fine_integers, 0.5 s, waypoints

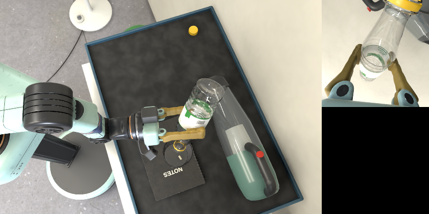R 467 243 1155, 86 51 6, -42 75 -51, 59. Camera 449 81 1750, -11 25 -96, 90 43 1
46684,24296,115504,-7775,12982,30,5883

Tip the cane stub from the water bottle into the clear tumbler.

46757,24126,115509,-7696,12998,42,4903
